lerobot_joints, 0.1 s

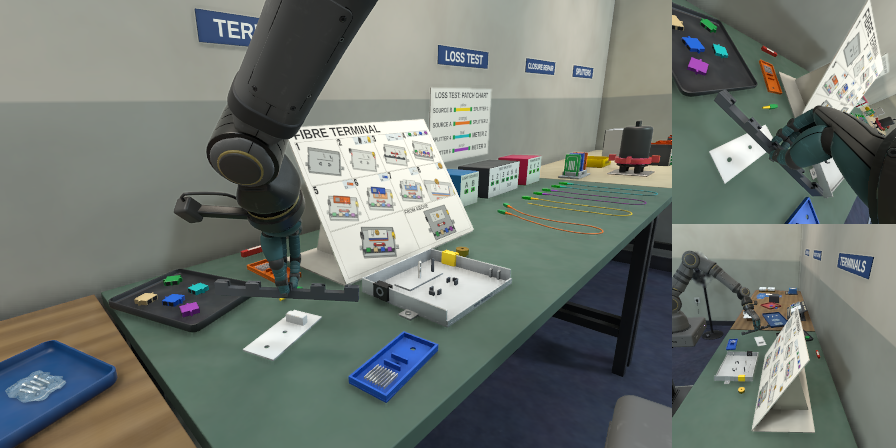R joints -24 29 -26 105 -35 36 88, 527 -62 85, -1 0 -100, 53 -85 -1, 4, tips 13 31 105, 20 48 105, 5 48 106. Torso joints 472. Base. Camera 174 239 292, 63 -73 -27, -76 -65 -5
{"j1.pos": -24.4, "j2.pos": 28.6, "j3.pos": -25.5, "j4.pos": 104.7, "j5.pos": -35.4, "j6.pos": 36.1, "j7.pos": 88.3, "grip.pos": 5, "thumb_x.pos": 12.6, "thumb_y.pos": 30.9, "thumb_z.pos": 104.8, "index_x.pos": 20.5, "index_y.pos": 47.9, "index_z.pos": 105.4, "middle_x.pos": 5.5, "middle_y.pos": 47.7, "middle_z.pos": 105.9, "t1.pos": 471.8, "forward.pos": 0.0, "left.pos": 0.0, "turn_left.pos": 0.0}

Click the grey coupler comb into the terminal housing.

{"j1.pos": -7.4, "j2.pos": 25.3, "j3.pos": -20.5, "j4.pos": 105.1, "j5.pos": -32.5, "j6.pos": 24.2, "j7.pos": 63.9, "grip.pos": 0, "thumb_x.pos": 14.5, "thumb_y.pos": 48.7, "thumb_z.pos": 98.3, "index_x.pos": 18.6, "index_y.pos": 39.7, "index_z.pos": 102.4, "middle_x.pos": 4.6, "middle_y.pos": 37.6, "middle_z.pos": 100.8, "t1.pos": 471.9, "forward.pos": 0.0, "left.pos": 0.0, "turn_left.pos": 0.0}
